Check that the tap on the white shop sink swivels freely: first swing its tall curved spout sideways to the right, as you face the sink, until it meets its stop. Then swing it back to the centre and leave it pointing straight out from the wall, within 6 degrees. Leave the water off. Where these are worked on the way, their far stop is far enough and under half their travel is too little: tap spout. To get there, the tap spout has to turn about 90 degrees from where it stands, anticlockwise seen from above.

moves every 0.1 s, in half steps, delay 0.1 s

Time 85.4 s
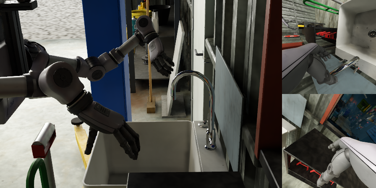C523 R477621454500600500600500496096t515488623i526605624m505606625r484606622l460602603e374570429 L528637648572569497531473591060t515491625i524416626m505417625r486417622l465418609e441640666

L531524502502498502500i500504500m500505500r500505500l501504500
L535528501t500497500i500504500m500505500r500505500l501505500
L533526501500500500500i500505500m500505500r500505500
L525522502t500497500i500505500m500505500r500505500l501504500
L518518499t500496500i499506500m500505500r500505500l501505500
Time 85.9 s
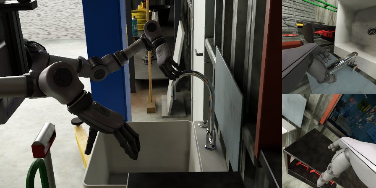C523 R478621454500600500600500496096t515488623i526605624m505606625r484606622l460602603e374570429 L536643649571570497531472591049t515487625i523423626m505425625r487424622l466424609e444638662

L514514498t500496500i499506500m500505500r500505500
L512510498t500495500i499506500m500505500r500505500l501505500
L506504501t500494500i499506500m500505500r500505500l501505500
Lt500494500i499507500m500505500r500505500l501505500
Lt500494500i499507500m500505500r500505500l501505500
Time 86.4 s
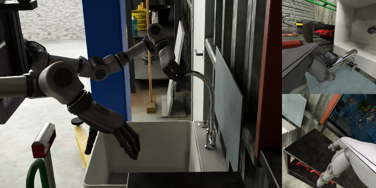C523 R477621454500600500600500496096t515488623i526605624m505606625r484606622l460602603e374570429 L538646648572570497530472591033t515480625i522432626m505433625r487432622l468432609e445638661

Lt500493500i499507500m500505500r500501500l501505500
L500500500t500493500i499507500m500505500l501505500
L497500492498496500500t500493499i500502499m500506499r500499500l501505500
L491500483494492499500t500493499m500500499l501505500
L483500466488484500500t500495499i500505499m500501500r500501500l501506500
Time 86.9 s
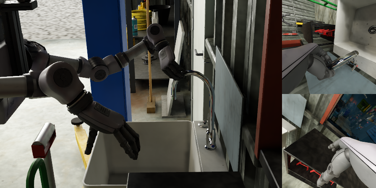C523 R478621454500600500600500496096t515488623i526605624m505606625r484606622l460602603e374570429 L537646647572570498528474592020t515473625i522438625m505438626r487433622l469440609e444640661

L476500449482478501500t501488497i499509498m500503499r500502499l501505500
L476500437478474499500t502482495i499513497m500507498r500503499
L482500432476472500500t502479493i499513496
L488500431474472500500t502479493m500507497l500501500
L494500432473472498500i499513495r500501500
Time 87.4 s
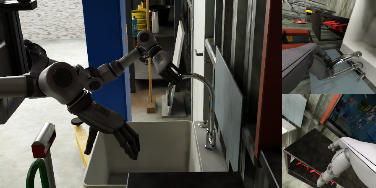C523 R477621454500600500600500496096t515488623i526605624m505606625r484606622l460602603e374570429 L532646631571570502504493600015t515469624i522440626m505438626r488435621l470445609e438652659

L500498431475472498500t502481494i499514495m500508497
L506498430475472498500t502482494
L512496431475472498500
L518496433475472498500
L525496436475472498500
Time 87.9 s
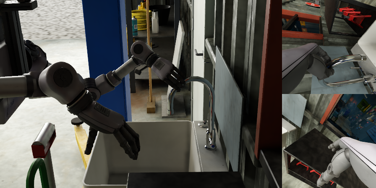C523 R477621454500600500600500496096t515488623i526605624m505606625r484606622l460602603e374570429 L535646614571570506477515596013t515468624i521442626m505440626r488436621l470445609e436661648

L531494435475472496500
L536494440477474495500
L540494443479474495500
L543492449479476497500i499510496r500501500l500501500
L544492455481478497500
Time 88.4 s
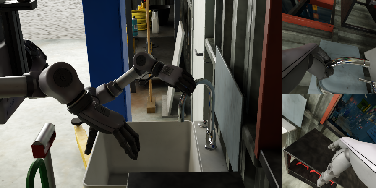C523 R477621454500600500600500496096t515488623i526605624m505606625r484606622l460602603e374570429 L545646599571570510455534582010t515468623i521443625m505442625r488436621l470445610e438665632

L537494466485482496500
L530494473487486496500
L524494482491490497500m500502498r500501500l500502499
L515494490494494499500
L507494493
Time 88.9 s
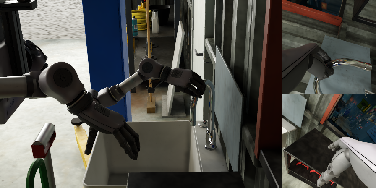C523 R477621454500600500600500496096t515488623i526605624m505606625r484606622l460602603e374570429 L552646593571569512446543573010t515468624i521445625m505443624r488438621l470445609e440664625

L503494495
hold
Lt502482494i499507497m500501500r500501500
hold
L496494501502504502500
L487494506506508501500
L470494519510514502500
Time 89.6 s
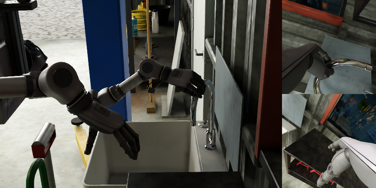C523 R477621454500600500600500496096t515488623i526605624m505606625r484606622l460602603e374570429 L551646594571569511447542574010t515468624i521444625m505443624r488439621l470445609e440664625

L456494531515520504500
L451494540519524503500
L450492546523528503500
L453492551523528503500r500501500
L458492555523528503500l499501500
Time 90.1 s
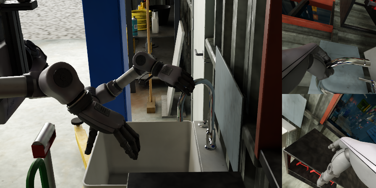C523 R478621454500600500600500496096t515488623i526605624m505606625r484606622l460602603e374570429 L541647603572569508462529588010t515469624i521445624m505442624r488439621l470446609e437665636

L464492558523530503500
L469492561525530504500
L473492565525528502500r500502499
L479490564525528502500
L485490559523524503500
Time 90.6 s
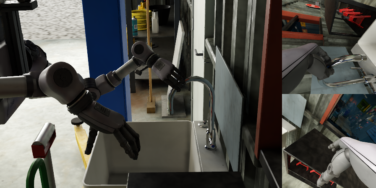C523 R478621454500600500600500496096t515488623i526605624m505606625r484606622l460602603e374570429 L534647619572569504486509599011t515468624i521444625m505441625r488438621l471446609e436660651

L489492548518520501500
L491492536512514500500
L494492525508508501500
L494492513506504501500
L493492507
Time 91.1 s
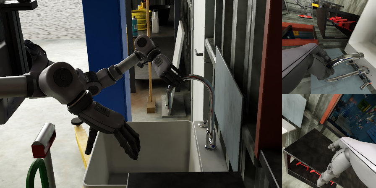C523 R478621454500600500600500496096t515488623i526605624m505606625r484606622l460602603e374570429 L533647628572570501500498600012t515469624i521443625m505441625r488438621l471446609e437654658

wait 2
L493492505t501486496i500507498r500502499
L491490505t500494498i500503499m500501499r500501500
L490488503t500501500i500500499m500499500r500499500
L490488503i500500499l500499500
L490490503i500501499l500498500
